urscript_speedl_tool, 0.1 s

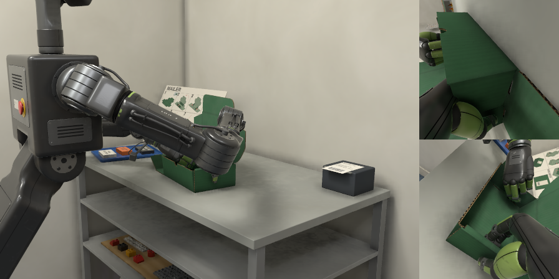R 8 403 1349, 7 100 -2, -50 5 86, 9, tips 16 33 124, 24 57 125, 6 58 124, -10 43 55, -22 41 52. L -69 414 1552, 67 58 47, -52 -9 85, 0, tips 13 -39 123, 21 -52 124, 5 -50 124, -10 -42 56, -22 -42 51. Base. Camera 442, 0 20 98, 100 0 0

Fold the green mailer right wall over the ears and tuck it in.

speedl(in_tool([0.000, 0.000, 0.000, 0.00, 0.00, 0.00]), a=5) # right
rq_move(255) # right
set_thumb([0.000, 0.000, 0.000]) # right
set_index([0.000, 0.000, 0.000]) # right
set_middle([0.000, 0.000, 0.000]) # right
set_ring([0.000, 0.000, 0.000]) # right
set_little([0.000, 0.000, 0.000]) # right
speedl(in_tool([0.000, 0.000, 0.000, 0.00, 0.00, 0.00]), a=5) # left
rq_move(255) # left
set_thumb([0.000, 0.000, 0.000]) # left
set_index([0.000, 0.000, 0.000]) # left
set_middle([0.000, 0.000, 0.000]) # left
set_ring([0.000, 0.000, 0.000]) # left
set_little([0.000, 0.000, 0.000]) # left
set_base([0.000, 0.000, 0.00])
